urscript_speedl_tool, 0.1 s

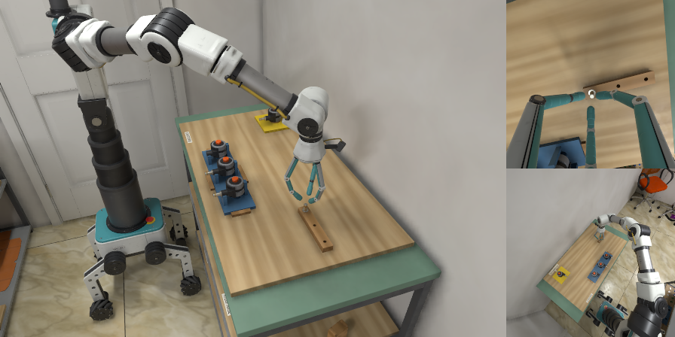R 135 692 814, 1 100 3, -47 3 -88, 23, tips 0 -18 199, 16 9 199, -15 9 199. Base. Camera 782, -2 59 81, 100 3 0

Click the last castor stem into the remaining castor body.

speedl(in_tool([0.000, 0.000, 0.000, 0.00, 0.00, 0.00]), a=5)
rq_move(221)
set_thumb([0.000, 0.000, 0.000])
set_index([0.000, 0.000, 0.000])
set_middle([0.000, 0.000, 0.000])
set_base([0.000, 0.000, 0.00])
